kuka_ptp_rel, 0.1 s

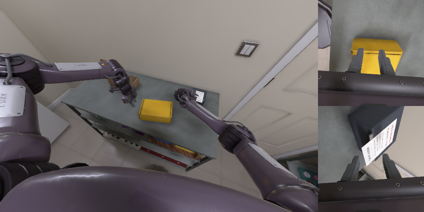R joints 51 8 -69 49 11 -82 155, 696 -176 99, 48 -63 -61, 69 -16 70, 46. L joints 100 45 -122 86 -57 11 45, 550 255 141, 8 -13 -99, 100 4 8, 30. Torso joints 858. Base. Head 9 53. Camera 131 14 711, 59 10 -80, 16 -99 0

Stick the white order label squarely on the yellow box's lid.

R: PTP_REL {A1 -0.22, A2 -0.69, A3 0.73, A4 -1.77, A5 2.08, A6 1.38, A7 -2.31}
L: PTP_REL {A1 0.14, A2 0.09, A3 0.02, A4 0.11, A5 -0.11, A6 0.04, A7 0.00}
SET_torso({t1 -1.1})
